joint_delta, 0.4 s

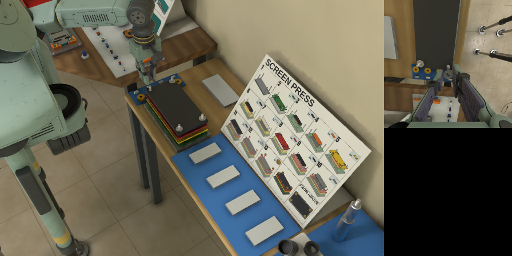R joints -91 104 68 126 65 99 45, 545 144 150, 0 0 -100, -100 -9 0, 20. Torso joints 530. Camera 154 -799 1099, 32 55 -77, 86 -51 -1

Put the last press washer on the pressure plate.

R499496505504505497499495
